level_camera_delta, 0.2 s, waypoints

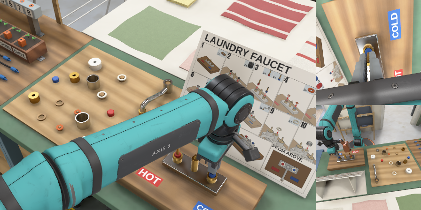R 136 756 521, 0 100 0, -58 0 -82, 7. Camera 873, 0 72 69, 100 0 0

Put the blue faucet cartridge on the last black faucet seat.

R500504500500500500493
